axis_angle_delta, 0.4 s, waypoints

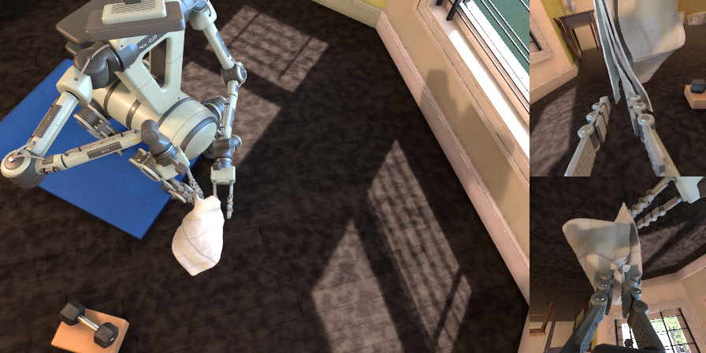R 527 -284 596, 56 -2 -83, 35 91 22, 10. L 553 -205 389, 61 -76 -25, -78 -63 0, 28. Camera 1000 -649 1728, -27 42 -87, 80 60 4

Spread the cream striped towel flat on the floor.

right position: 0.0 0.0 0.0; rotation: -0.42 -0.51 0.75 0.2; gripper: 0.6
left position: 2.0 -1.2 -0.3; rotation: -0.03 -0.01 -1.00 2.6
